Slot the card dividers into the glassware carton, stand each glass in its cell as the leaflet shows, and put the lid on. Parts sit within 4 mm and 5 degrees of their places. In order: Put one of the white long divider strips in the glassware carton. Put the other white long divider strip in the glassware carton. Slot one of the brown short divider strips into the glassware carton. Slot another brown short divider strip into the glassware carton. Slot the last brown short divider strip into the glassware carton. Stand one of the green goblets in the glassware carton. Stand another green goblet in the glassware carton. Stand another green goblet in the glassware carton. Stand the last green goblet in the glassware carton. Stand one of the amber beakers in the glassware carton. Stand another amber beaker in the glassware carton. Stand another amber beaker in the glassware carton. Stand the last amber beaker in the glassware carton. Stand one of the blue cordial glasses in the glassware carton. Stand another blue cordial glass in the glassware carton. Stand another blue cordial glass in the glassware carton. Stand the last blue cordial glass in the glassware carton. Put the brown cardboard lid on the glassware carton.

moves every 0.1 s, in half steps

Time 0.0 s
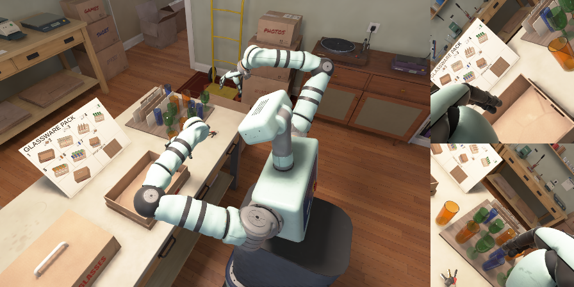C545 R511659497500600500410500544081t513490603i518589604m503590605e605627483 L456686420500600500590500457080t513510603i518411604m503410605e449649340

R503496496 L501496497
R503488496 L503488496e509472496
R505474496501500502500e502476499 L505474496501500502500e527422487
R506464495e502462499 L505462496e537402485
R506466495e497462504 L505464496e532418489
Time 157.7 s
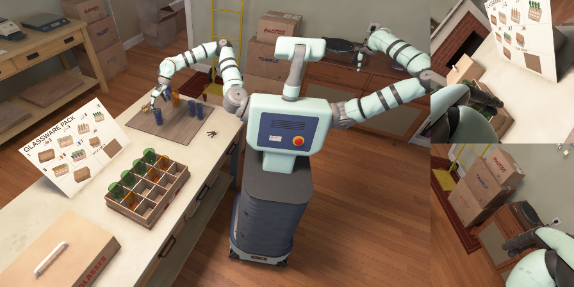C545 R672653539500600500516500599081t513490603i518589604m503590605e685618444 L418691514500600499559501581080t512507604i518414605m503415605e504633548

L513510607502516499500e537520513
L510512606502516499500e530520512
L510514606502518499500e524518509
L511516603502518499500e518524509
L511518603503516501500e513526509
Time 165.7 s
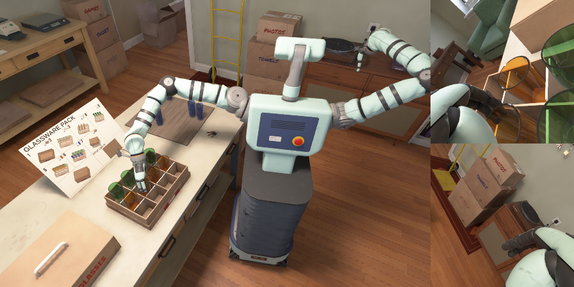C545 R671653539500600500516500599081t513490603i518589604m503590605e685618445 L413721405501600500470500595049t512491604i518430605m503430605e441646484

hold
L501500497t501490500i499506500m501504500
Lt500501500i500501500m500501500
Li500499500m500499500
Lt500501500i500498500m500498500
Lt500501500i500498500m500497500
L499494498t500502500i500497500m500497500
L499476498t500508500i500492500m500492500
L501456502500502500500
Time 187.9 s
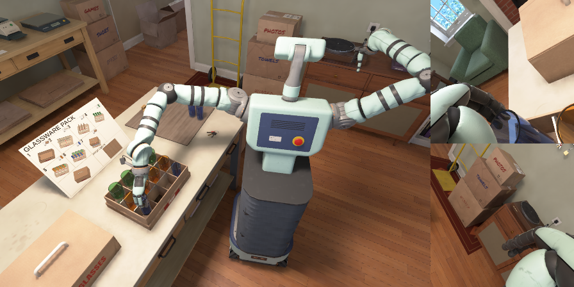C545 R671653539500600500516500599081t513490603i518589604m503590605e685618445 L420711379499600500496500600035t512487605i518438606m503439605e442646470

L500564500
L500544500
L502528499
L502514499
L502504499
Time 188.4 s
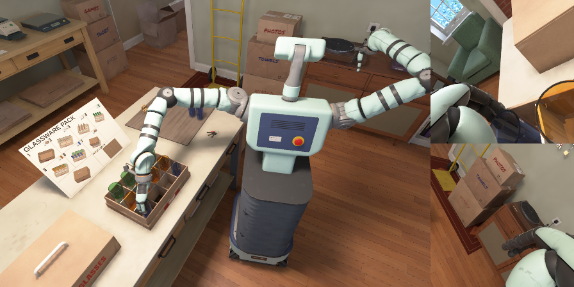C545 R671653539500600500516500599081t513490603i518589604m503590605e685618445 L420721379499600500496500600036t512487605i519438606m503439605e442650467

L502500499
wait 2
L499500498t501490499i499507499m500504500
Lt501500500i500501500m500501500
Lt500501500i500499500m500499500
Lt500501500i500498500m500498500
L500498500t500501500i500498500m500497500
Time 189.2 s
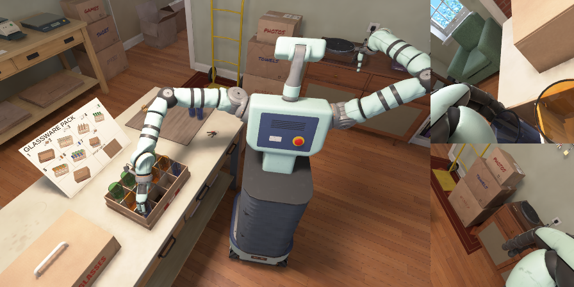C545 R672653539500600500516500599081t513490603i518589604m503590605e685618445 L420722379499600500496500600039t512489605i518436606m503438606e442650467

L502494499t500502500i500497500m500497500
L502478499t500507500i500491500m500491500
L502460504t500512500i500487500m500486500
L505442520500502500500i499487500m500486500
L511432541500504500500i499492499
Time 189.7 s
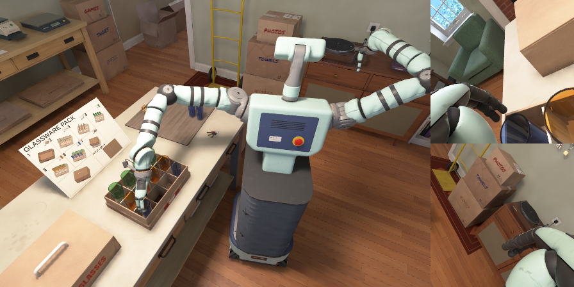C545 R671653539500600500516500599081t513490603i518589604m503590605e685618445 L420714381499600500496500600062t512499605i518423606m503424606e441647471

L515440568500506500500
L517452587502508499500
L520458594502508499500
L521460596502508499500
L521466596501508497500
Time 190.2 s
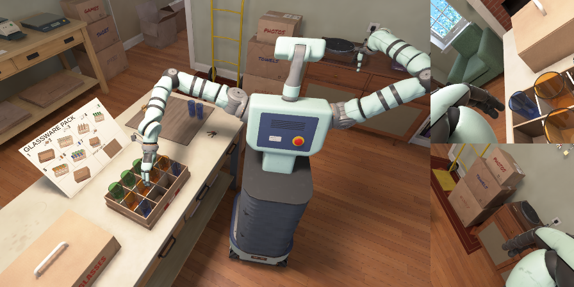C545 R671653539500600500516500599081t513490603i518589604m503590605e685618445 L425701405498600499503501600069t512502605i518420605m503420606e444643498

L521468596501508497500
L520470599504508498500e542506598
L520474599504508498500
L520478599502508499500
L521480601501510497500
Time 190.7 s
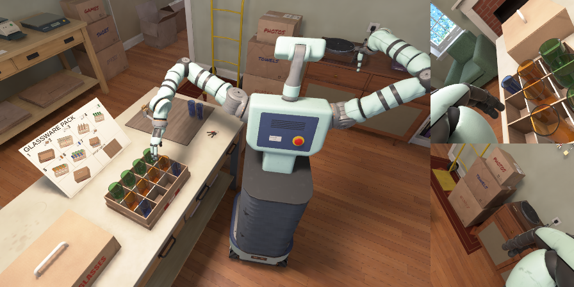C545 R672653539500600500516500599081t513490603i518589604m503590605e685618445 L430694429498600499511501599069t512502605i518420605m503420606e457645525

L523482600503508496500
L521484601504508498500
L521488601502508499500
L521492601501508497500
L521494601501508497500
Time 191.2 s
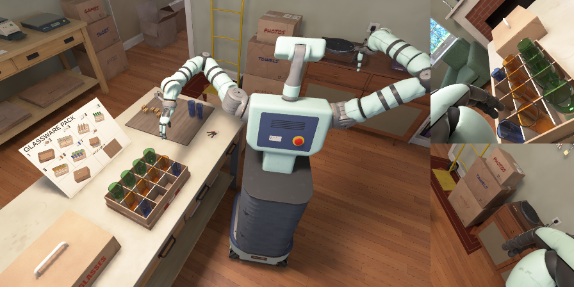C545 R672653539500600500516500599081t513490603i518589604m503590605e685618445 L436690461499600499520501598069t512502605i518420605m503420606e481649545

L520496603502508499500
L520500603504510498500
L521504601504510498500
L521506601502508499500
L521508601501508497500
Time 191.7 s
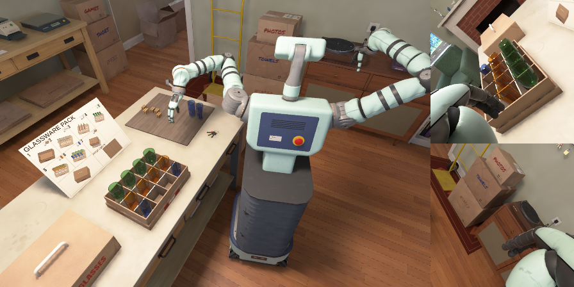C545 R672653539500600500516500599081t513490603i518589604m503590605e685618444 L442691489499600500528501596069t512502605i518420605m503420606e509654554

L519512602501508497500
L519516602502508499500
L518518600502508499500e570502493
L518520600502510499500
L518524600504510498500
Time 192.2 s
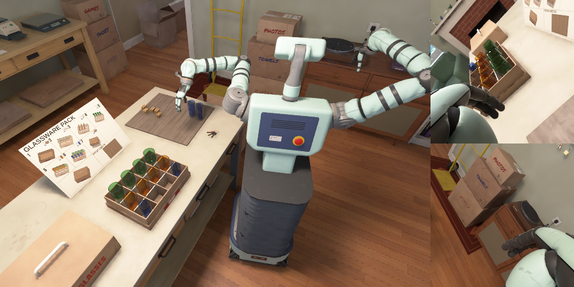C545 R672653539500600500516500599081t513490603i518589604m503590605e685618444 L448696518499600499536501593069t512502605i518420605m503420606e530658554

L518526600504508498500
L518528598502508499500
L519532597502508499500
L517538592502508499500e514506496
L515542584502508499500e504506498
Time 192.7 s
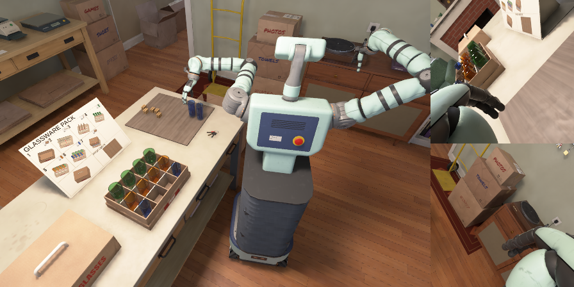C545 R672653539500600500516500599081t513490603i518589604m503590605e685618444 L453706545499600499543501590069t512502605i518420605m503420606e537661552

L510540559502506499500
L505536533504504498500
L502520513
hold
hold
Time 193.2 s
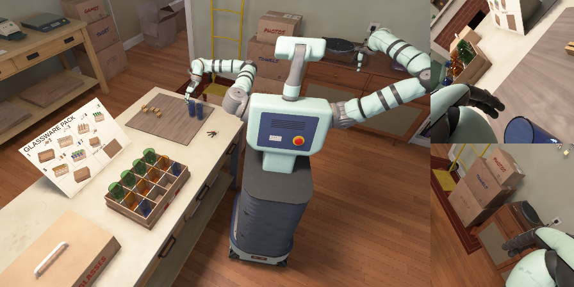C545 R672653539500600500516500599081t513490603i518589604m503590605e685618444 L455713554500600500546500589069t512502605i518420605m503420606e537663552

hold
hold
hold
L496498500
hold
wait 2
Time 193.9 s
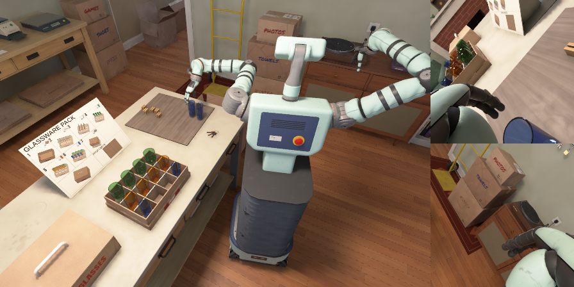C545 R672653539500600500516500599081t513490603i518589604m503590605e685618444 L455713554500600501546499589069t512502605i518420605m503420606e537663552

L499520498t501495500i500507501m501505500
L497538499498500501500t501490500i500512501m501511500
L497532499t500489500i500513500m500511500
L497518499t500489500i500510500m500512500
Lt500490500i500509500m500512500
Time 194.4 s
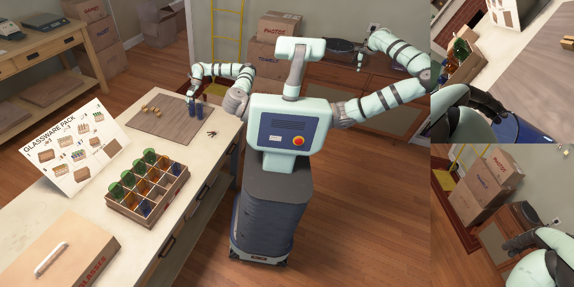C545 R672653539500600500516500599081t513490603i518589604m503590605e685618444 L454720554500600500546500589046t513491605i517433606m503431606e536668552

Lt500490500i500512500m500513500
Lt500494500i500506500m500506500
L499498498t500497499i500503499m500501499
Lt501488498i500506498m500501498
Lt501480496i500511497m500504497
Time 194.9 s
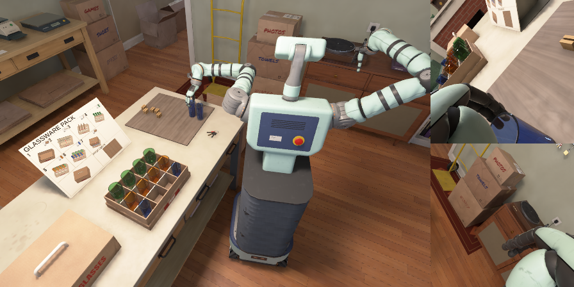C545 R672653539500600500516500599081t513490603i518589604m503590605e685618444 L454720554500600500546500589038t513488605i518437606m503438606e536668552

L499496498t501480496m500506498
L500480496t501479496i499514497m500508498
L499458494t501486498i499510498m501506499
L497432488500498500500
L495410480500494500500t501485497e500448500
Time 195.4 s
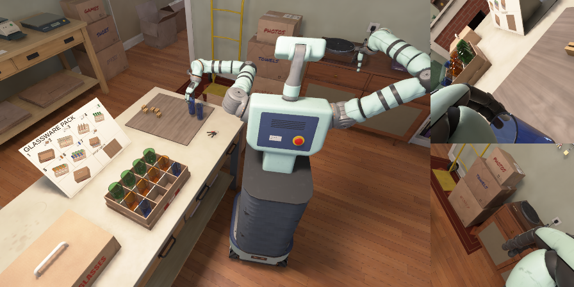C545 R672653539500600500516500599081t513490603i518589604m503590605e685618444 L454712553500600500545500589036t513487605i518438605m503438605e537664552

L495402471500490500500t501482497i499511498m500507499e495440498
L494406463500488500500t501480496i499513497m500508498e492448497
L489430443500488500500e490464498
L486458423499488498500e487484502
L483478408497486499500e482496504
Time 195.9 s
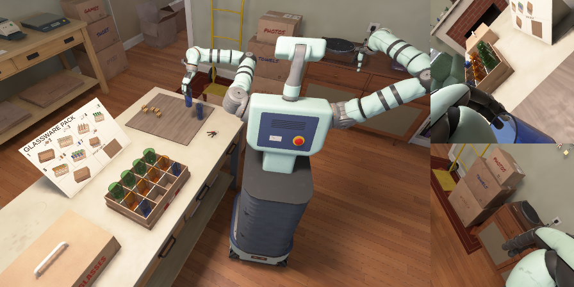C545 R672653539500600500516500599081t513490603i518589604m503590605e685618444 L452691540500600501536499593036t513487605i518438605m503439606e535651552

L482490398498486501500e477504507
L481494394500486500500e469506508
L481494394498486501500e458506509
L481494394498486501500e451504508
L483496393498486501500e442504508
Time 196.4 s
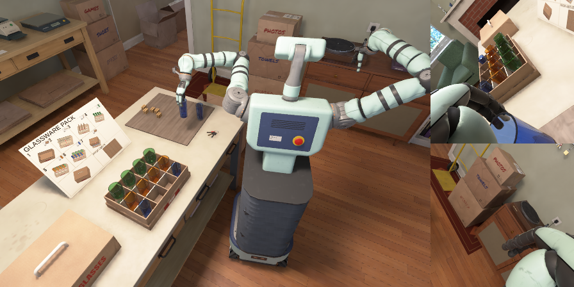C545 R672653539500600500516500599081t513490603i518589604m503590605e685618444 L447689511500600501523499597036t513487605i518438605m503439606e524651554

L483494393498486501500e434500505
L481494394498486501500e423500501
L481494394498486501500e416498496
L480494392498486501500e411494489
L480494392498486501500e405494481
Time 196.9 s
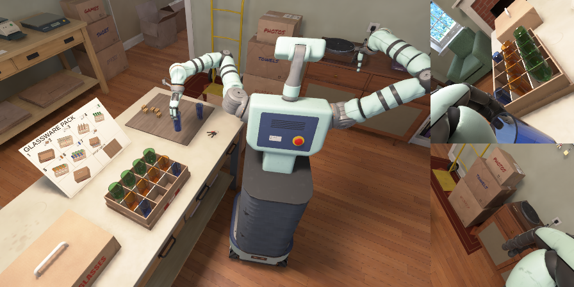C545 R672653539500600500516500599081t513490603i518589604m503590605e685618444 L442688483500600501509499600036t513487605i518438605m503439606e501649553

L482494391498486501500e402490471
L483494393498488501500
L481494394498488501500
L481494394496486502500
L483494393496486502500
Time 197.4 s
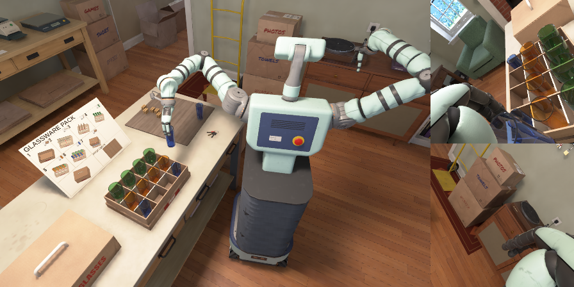C545 R672653539500600500516500599081t513490603i518589604m503590605e685618444 L438687454501600501496500600036t513487605i518438605m503439606e474645540

L483492393499486503500
L480492392499486503500
L480494392498488501500
L483494393498488501500
L483492393498486501500
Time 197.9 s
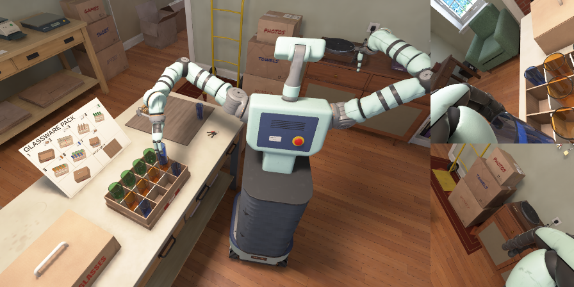C545 R671653539500600500516500599081t513490603i518589604m503590605e685618445 L433686425501600501483499599036t513487605i518438605m503439606e453643517

L483492393497486504500
L482496396497488504500
L482498402498488501500
L487506422498490501500
L491512449499494503500
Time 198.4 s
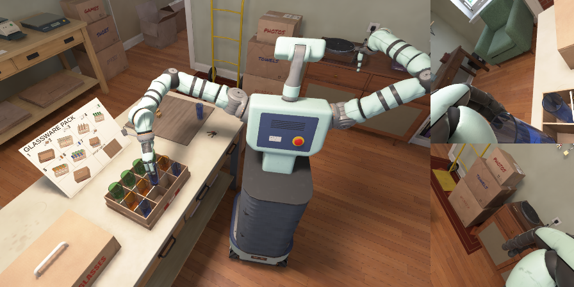C545 R671653539500600500516500599081t513490603i518589604m503590605e685618445 L429686400501600501472500596036t513487605i518438605m503439606e443643492

L495508476
L498500492
hold
L499496498498500501500
hold
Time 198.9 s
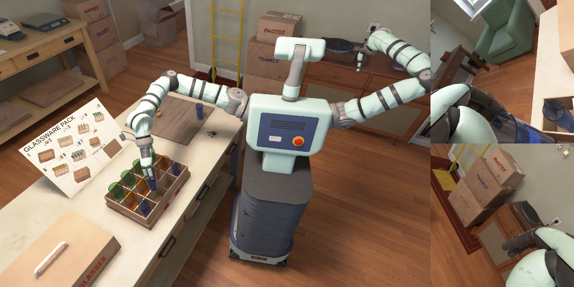C545 R672653539500600500516500599081t513490603i518589604m503590605e685618445 L428688396500600500470500595036t513487605i518438605m503439606e443643489

L501498497
L501500497
L499510498501500497500
L498526496505500496500
L498550496
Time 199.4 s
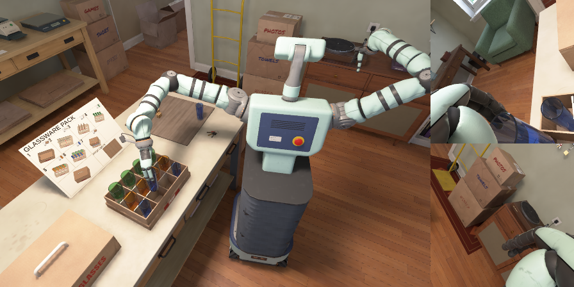C545 R672653539500600500516500599081t513490603i518589604m503590605e685618445 L428691396502600501470499595036t513487605i518438605m503439606e443643488

L499570498
L500580500
L502582499
L502576499
L501566497
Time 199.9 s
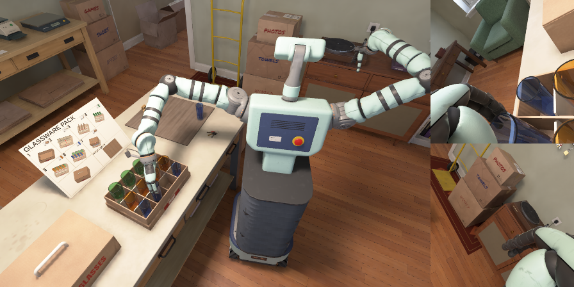C545 R671653539500600500516500599081t513490603i518589604m503590605e685618445 L428713396502600502470499595036t513487605i518438605m503439606e442645484

L501546497
L502526499
L502512499
L499506498
hold
